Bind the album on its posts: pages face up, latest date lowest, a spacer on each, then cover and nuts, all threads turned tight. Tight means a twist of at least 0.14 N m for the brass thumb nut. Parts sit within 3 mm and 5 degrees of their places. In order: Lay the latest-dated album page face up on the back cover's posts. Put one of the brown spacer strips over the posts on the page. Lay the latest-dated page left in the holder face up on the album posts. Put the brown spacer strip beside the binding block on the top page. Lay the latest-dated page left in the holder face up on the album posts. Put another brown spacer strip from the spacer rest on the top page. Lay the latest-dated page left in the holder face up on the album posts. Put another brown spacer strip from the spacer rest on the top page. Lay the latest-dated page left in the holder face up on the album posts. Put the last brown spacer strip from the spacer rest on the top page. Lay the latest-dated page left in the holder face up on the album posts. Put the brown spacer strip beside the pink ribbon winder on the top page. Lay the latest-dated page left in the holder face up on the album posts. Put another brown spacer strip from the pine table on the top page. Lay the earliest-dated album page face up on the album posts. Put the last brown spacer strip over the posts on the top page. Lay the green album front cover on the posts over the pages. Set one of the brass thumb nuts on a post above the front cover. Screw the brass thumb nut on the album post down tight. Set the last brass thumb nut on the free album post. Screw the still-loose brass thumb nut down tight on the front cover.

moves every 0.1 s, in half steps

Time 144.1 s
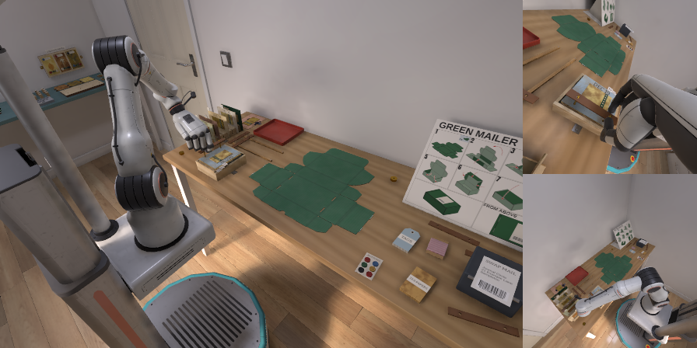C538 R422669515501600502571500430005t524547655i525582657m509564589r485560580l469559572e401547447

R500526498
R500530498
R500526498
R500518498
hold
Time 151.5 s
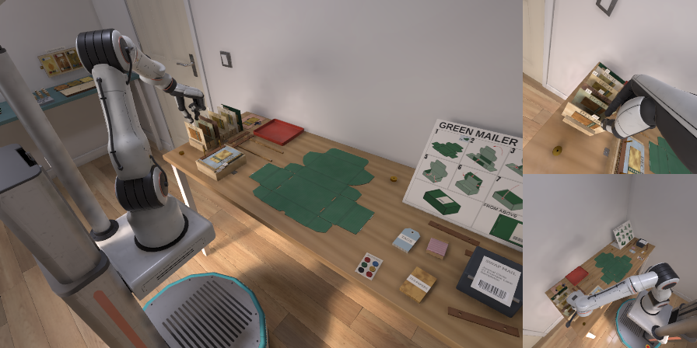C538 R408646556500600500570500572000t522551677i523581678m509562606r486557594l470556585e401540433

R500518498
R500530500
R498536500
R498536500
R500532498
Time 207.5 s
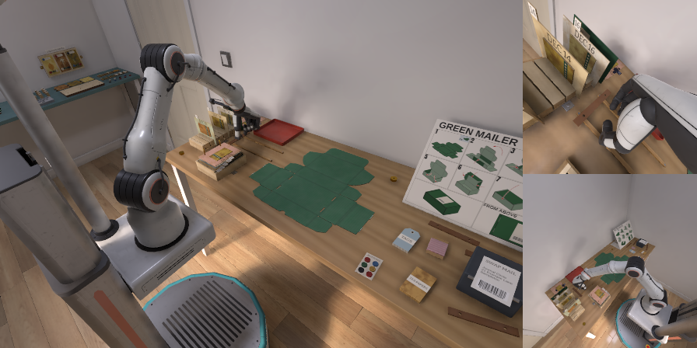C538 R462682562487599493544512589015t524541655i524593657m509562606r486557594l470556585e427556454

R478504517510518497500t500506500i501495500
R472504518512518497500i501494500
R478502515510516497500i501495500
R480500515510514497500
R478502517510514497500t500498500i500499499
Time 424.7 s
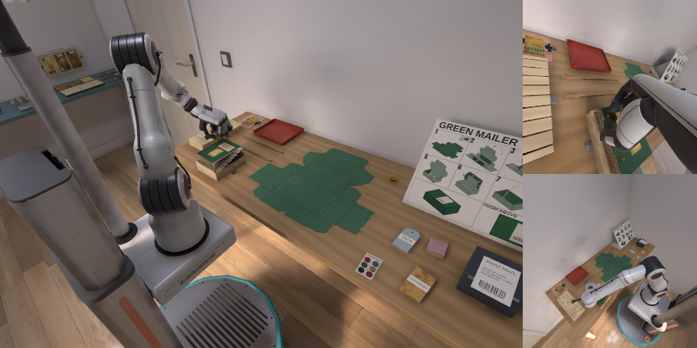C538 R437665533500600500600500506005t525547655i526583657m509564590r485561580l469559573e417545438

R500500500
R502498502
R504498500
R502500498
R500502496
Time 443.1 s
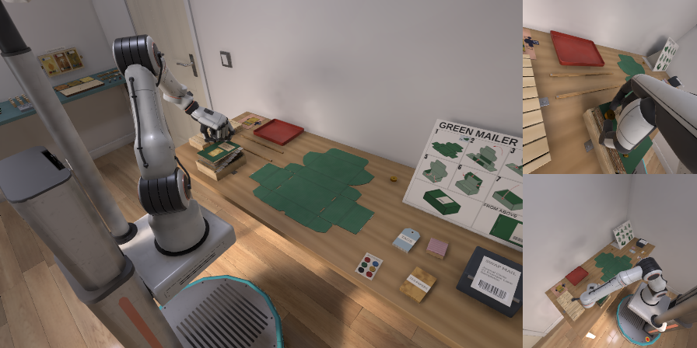C538 R438669530500600499600501501013t524542654i525590656m509563592r486560582l469558574e417547441

R502498498502398498500
R500498498502400500500
R500500498502402500500
R500500498502406500500t500501501m500499508r500498507l501498506
R500500498502420502500t500507501i500494501m500499514r500497512l502497511
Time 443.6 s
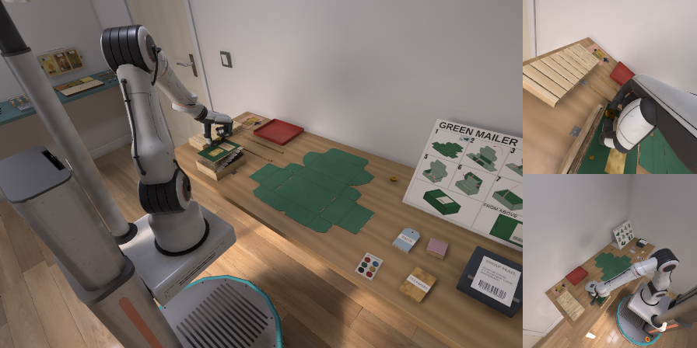C538 R439668531501600499560500580012t524543655i525590656m509562596r486558586l469557577e422538421

R500500498502440502500t500503501i500497501
R502500498502454502500t500502499i500499500m500501505r500500504l501500504
R500500496502474502500t500502498i500497498m500501497r500501497l500501497
R500500498502496502500t501504497i501495497m500500495r500500496l501500496
R498500496500518502500m500500495r500500496l501501496
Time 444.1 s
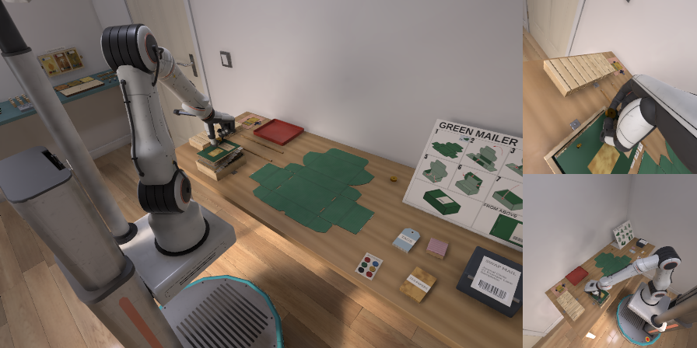C538 R439668531500600500539500592007t525547653i525588655m509562601r486557590l470556581e425537418

R500498496500536500500t500505498i501494498m500500496r500500496l501501496
R500498496500552500500m500500496r500501496
R500498498500574500500m500500496r500501496l500501497
R500496498500590500500t501505499m500500496r500501496l500501497
R500496498500596498500m500500496r500501496l500501497
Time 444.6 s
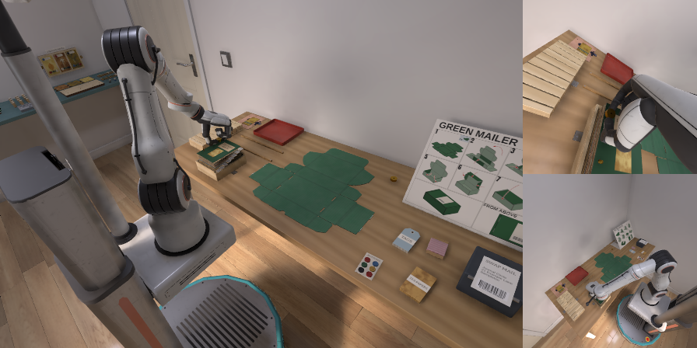C538 R438668530499600501586500551007t524547654i525587656m509562594r486558583l470558576e421539424

R498498498500600498500t502506498i501495498m500500496r500501496l500501497
R496498498500604500500
R498496500498606500500m500501497r499502498l500501498
R498496500498608500500
R498498502498608502500
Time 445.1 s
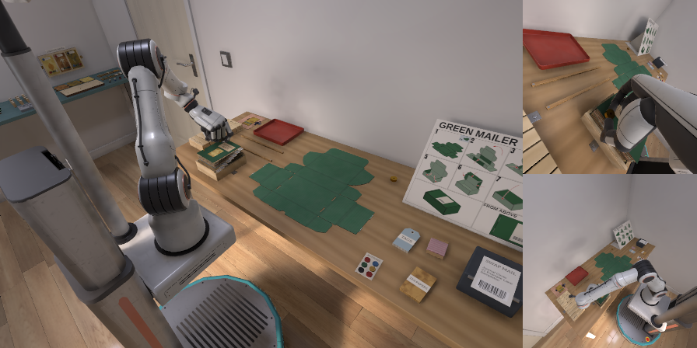C538 R437668530501600501590500457007t524546654i525586655m509563590r486560580l469559572e416550446

R498498502498606502500
R500498502498606502500
R500498502500608502500
R500498502500608502500
R502498502500606504500
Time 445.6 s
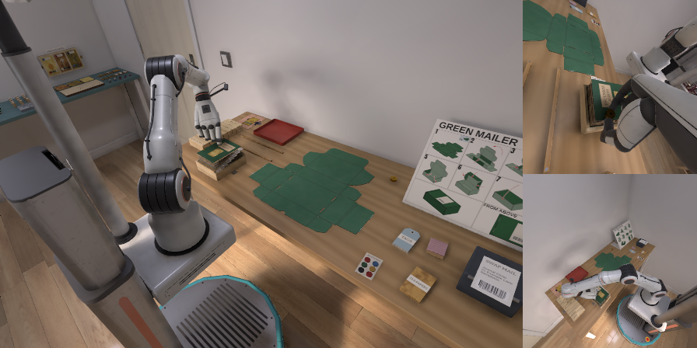C538 R436669531501600500512500401007t524546654i525586655m509563589r486560580l469559572e423566464

R502498500500606504500
R502496500500592504500
R504496498502572504500
R504496498502542502500
hold
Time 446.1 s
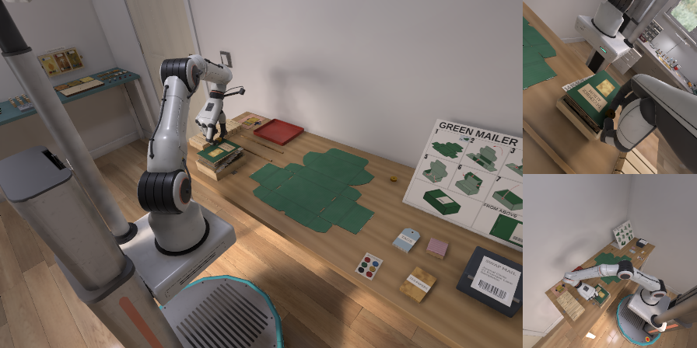C538 R437669531501600499451500413007t524546654i525586655m509563589r486560580l469559572e433569466

hold
R502496498502502502500
Rt503507497i500496499m500501499r500501499
hold
Rt502506498m500501500
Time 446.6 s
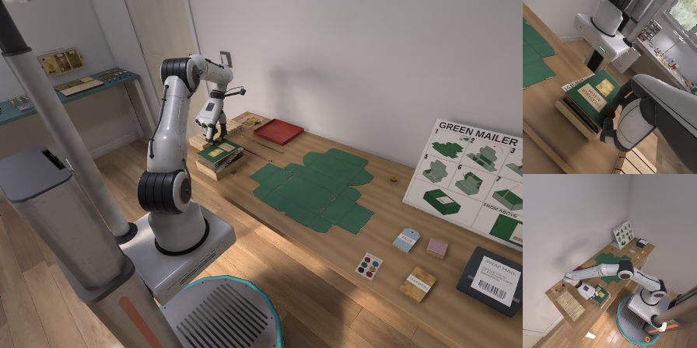C538 R437668532500600500450500413007t524547654i525587656m509564589r486561579l469560572e434569466

R502498496500498500500t500502499i500498499m500500501
R501498494t499499500i500500499m500499501r500499500
R499498494500492500500t499499500i500501500
R500496496502482500500t500498500i500502500
R500498496502464500500i500503500
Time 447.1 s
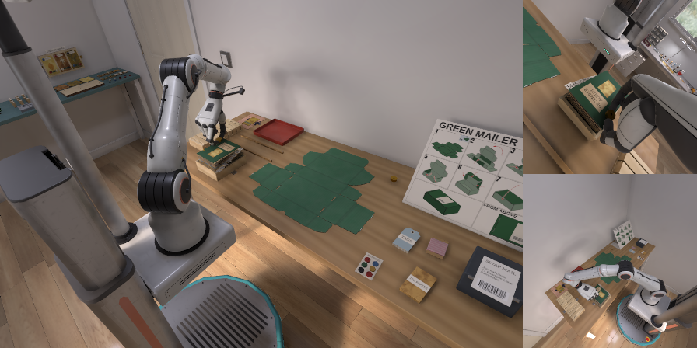C538 R437668531500600501460501408011t523544655i525588656m509563590r486560580l469559572e433569466

R500498496500444500500t501499500
R500498496500424500500t500499500i500501500
R502498496500406498500t500499499
R501498494500398496500
R501496494500396496500m500499506r500498503l501498505
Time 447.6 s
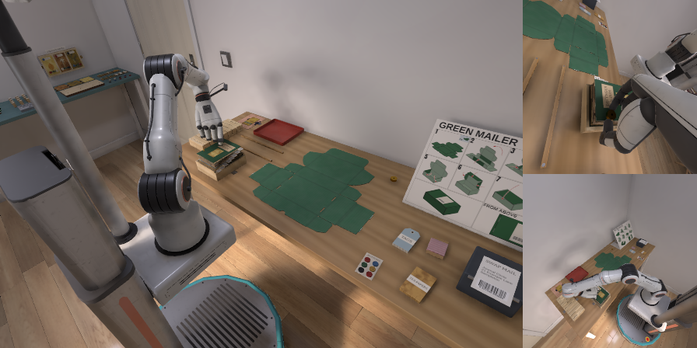C538 R437669530499600501538501408013t524542654i525590656m509563590r486560580l469559572e423565463

R503496496500396496500t500500501i499501501m500499508r500498508l500498505
R504498498500396496500m500499508l500499504
R502498496500396498500i500501500l500500502
R502498496500396498500l501500502
R504498498502396498500
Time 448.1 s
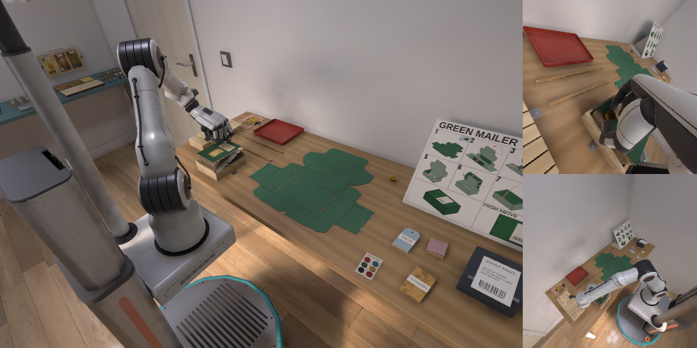C538 R438669530499600500598500481013t524542655i525590656m509562599r486558587l469558578e417550446

R504498500502398498500l501499501
R502498498502400498500
R500498498502400500500
R500500498502402500500t501500499
R502500498502404500500t501501500i500501501m500500504r500499504l500499504
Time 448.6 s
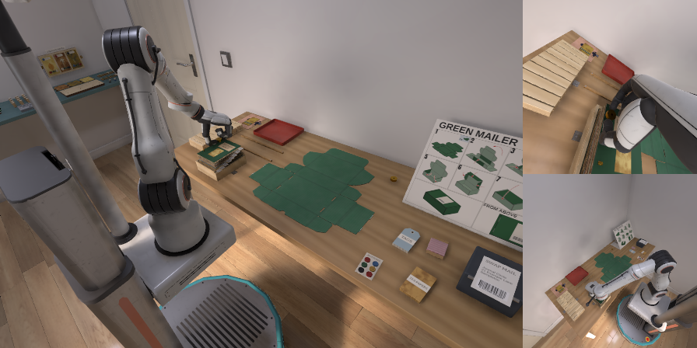C538 R438668531501600499573500568012t524542654i525590655m509562599r486558588l469557579e421540425

R500498498502418502500t500506500i500495501m500500507r500499506l501499506
R500498498502440502500t500510500i501490501
R500500500502452502500t500502499i500499500m500500502r500500502l501500501
R502500498502472502500t500502498i500499498m500500496r500501497l500501497
R502500498502494502500t501504497i501497497r500500496l501500496
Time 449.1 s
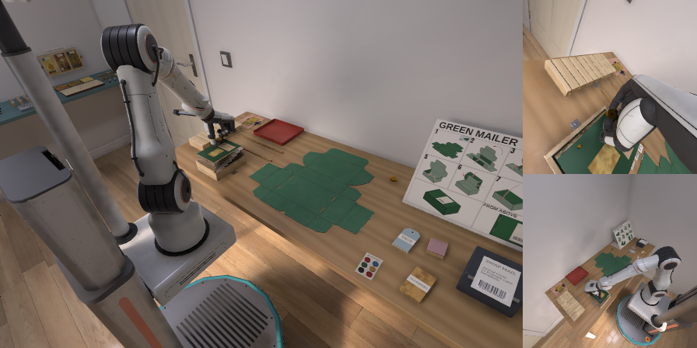C538 R439668531501600500536500593007t525546654i525588656m509561603r486557591l470556582e425538418

R500500498500518502500m500500495r500500496l501501496
R500498498500536502500t500506498i501495498m500500495r500500496l501501496
R502498498500550500500r500500496
R502498498500570500500m500500496r500501496l500501497
R500496498500588500500i500495499m500500496r500501496l500501497
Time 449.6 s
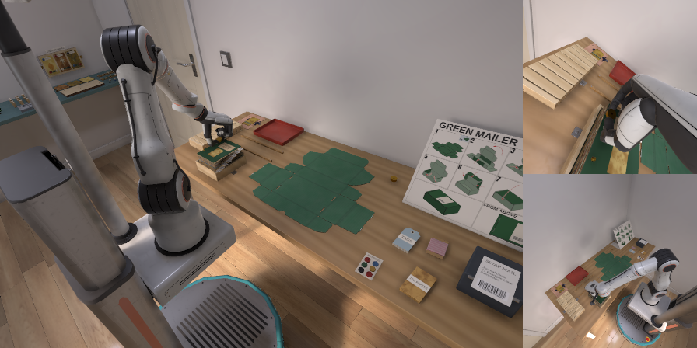C538 R438668531499600500574500567006t524547654i525587655m509562596r486557585l470558577e422538421

R500496498500596498500m500500496r500501496l500501497
R500498496500600498500t501506498m500500496r499501496l500501497
R500498496498604500500
R500498496498608500500i501495498m500501497r499502498l500501498
R498498496498606500500
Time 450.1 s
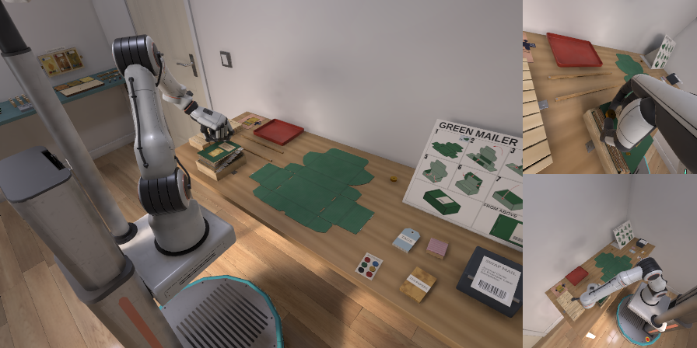C538 R438668530501600502598500478006t524547654i525586656m509562590r486559581l469559573e417547441

R498500498498608502500m500502498r500502499
R496500498498608504500
R498500498498606502500
R498498498498608502500
R498498500500608504500
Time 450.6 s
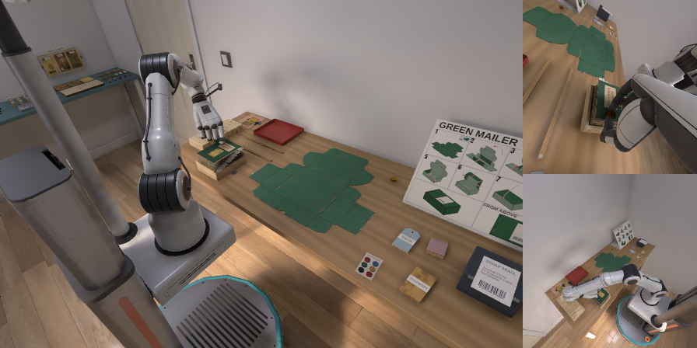C538 R437668530502600501533500406007t524547655i525586656m509564589r486560580l469559573e421563461

R498498500500606504500
R498498500500604504500
R498498500500592504500
R500496498502576504500
R500494498502546504500
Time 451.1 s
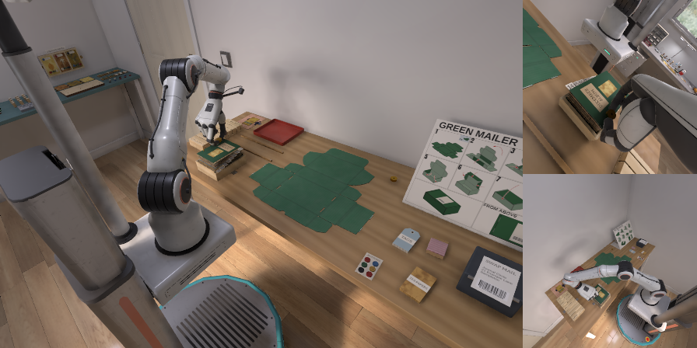C538 R437669531502600500453500412007t524547655i525586656m509564589r486560580l469559573e432569466

hold
hold
R500496498502502502500
hold
hold
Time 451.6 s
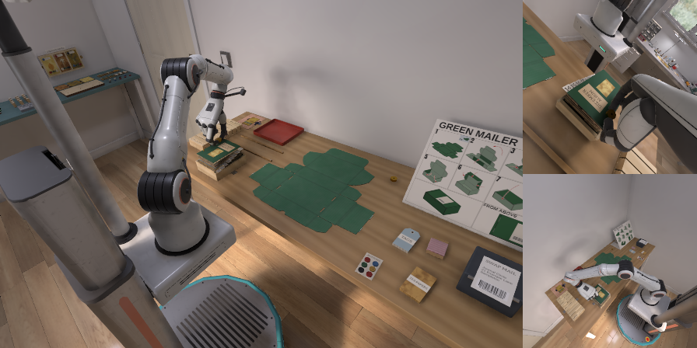C538 R437669531500600500450500413007t524547655i525586656m509564589r486560580l469559573e434569465

R498496496500498500500r500501499
R498496496500496500500t500502499i500498499
R498496496500490500500t500499500i500501500r500499500
R498498496500480500500t500499500r500499500
R498498496500462500500t500499500i500502500
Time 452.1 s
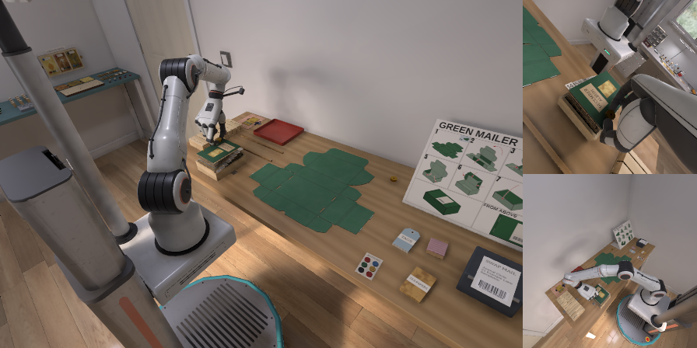C538 R437668531500600500461500408010t524544655i525587656m509564589r486560580l469559572e433569466

R500498496500444500500t500498500i500503500
R501498494500422498500
R501500494500404498500t500498499
R501498494500396498500
R503498494500396496500m500499503r500499502l500499502
